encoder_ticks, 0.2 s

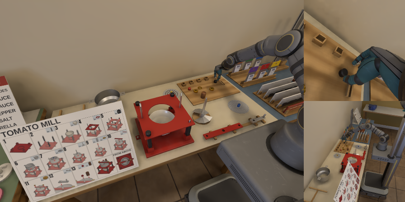R joints 30 65 18 67 -38 15 22, 644 -184 833, 0 0 -100, 96 -27 0, 23, tips 13 14 105, 13 64 105, 6 36 62. Torso joints 590. Base. Camera -15 475 1409, 71 -20 -68, -32 -95 -6
2389,2791,2252,2806,1616,2222,2299,23,13,14,105,13,64,105,6,36,62,590,0,0,2048

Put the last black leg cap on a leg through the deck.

2376,2821,2228,2797,1613,2187,2312,17,13,19,105,13,59,105,6,37,61,590,0,0,2048
